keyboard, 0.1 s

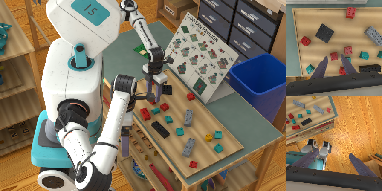R -33 1083 875, 0 100 0, 2 0 -100, 128. L 89 1345 1353, 0 100 0, 63 0 -78, 55. Base. Camera 2146, 2 70 71, 100 -3 0

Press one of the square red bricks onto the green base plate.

-
